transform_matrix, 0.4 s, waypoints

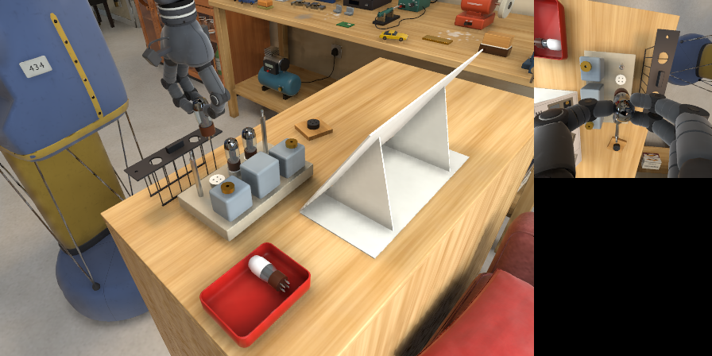R 714 -12 229, -1 4 -100, -99 12 1, 22, tips 0 -24 158, 15 19 160, -15 22 161. Camera 1225 -465 593, -48 60 -63, 81 58 -7
matrix: -0.125 -0.992 -0.008 0.714 -0.991 0.125 0.043 -0.012 -0.041 0.013 -0.999 0.229; gripper: 0.022; thumb: 0.000 -0.024 0.158; index: 0.015 0.019 0.160; middle: -0.015 0.022 0.161

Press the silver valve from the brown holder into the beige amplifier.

matrix: -0.118 -0.991 -0.070 0.720 -0.993 0.117 0.010 -0.015 -0.002 0.070 -0.998 0.152; gripper: 0.007; thumb: 0.000 -0.011 0.153; index: 0.015 0.008 0.154; middle: -0.015 0.007 0.153
